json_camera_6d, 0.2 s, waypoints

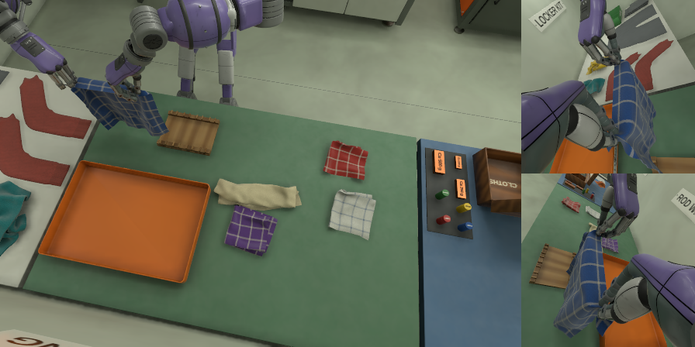R -536 -265 820, -2 38 93, 81 55 -20, 0, tips 15 38 126, 21 53 126, 4 53 126, -13 47 122. L -352 -230 809, -2 38 92, 97 -22 11, 0, tips 14 -38 125, 22 -49 125, 4 -50 127, -12 -47 122. Base. Camera 971, 2 -38 -93
{"right": {"position": [-0.536, -0.265, 0.820], "rotation": [0.587, -0.744, 0.317, 0.809, 0.551, -0.204], "gripper": 0.000, "thumb": [0.015, 0.038, 0.126], "index": [0.021, 0.053, 0.126], "middle": [0.004, 0.053, 0.126], "ring": [-0.013, 0.047, 0.122]}, "left": {"position": [-0.352, -0.230, 0.809], "rotation": [-0.243, -0.899, 0.365, 0.970, -0.218, 0.110], "gripper": 0.000, "thumb": [0.014, -0.038, 0.125], "index": [0.022, -0.049, 0.125], "middle": [0.004, -0.050, 0.127], "ring": [-0.012, -0.047, 0.122]}, "base": [0.000, 0.000, 0.000]}

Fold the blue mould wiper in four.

{"right": {"position": [-0.535, -0.264, 0.820], "rotation": [0.588, -0.744, 0.318, 0.809, 0.552, -0.203], "gripper": 0.000, "thumb": [0.016, 0.052, 0.121], "index": [0.020, 0.045, 0.124], "middle": [0.004, 0.049, 0.124], "ring": [-0.013, 0.047, 0.122]}, "left": {"position": [-0.351, -0.230, 0.809], "rotation": [-0.243, -0.899, 0.365, 0.970, -0.218, 0.110], "gripper": 0.000, "thumb": [0.016, -0.051, 0.121], "index": [0.020, -0.043, 0.123], "middle": [0.005, -0.046, 0.124], "ring": [-0.012, -0.047, 0.122]}, "base": [0.002, 0.022, -0.001]}
